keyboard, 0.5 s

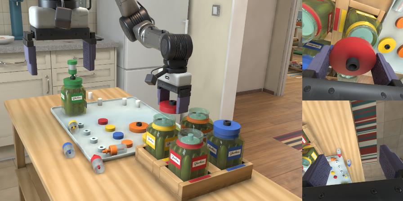R -162 139 607, 0 100 0, -87 0 -49, 94. L 77 323 933, 0 100 0, -58 0 81, 77. Base. Camera 1330, 1 32 95, 100 -4 0

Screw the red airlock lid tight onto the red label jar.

L> d40 f14 s92 q34 x6
